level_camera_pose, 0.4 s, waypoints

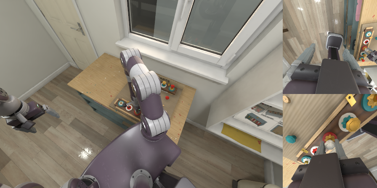R -35 816 364, 0 100 0, 42 0 -91, 34. L -451 492 157, 0 100 0, 73 0 68, 94. Base. Head -43 57. Camera 904, 0 84 54, 100 0 0
R491704341500600500542500409034 L387623289500600500573500568094 B500500500 E500500

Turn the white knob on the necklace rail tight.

R491704341501600500453501412028
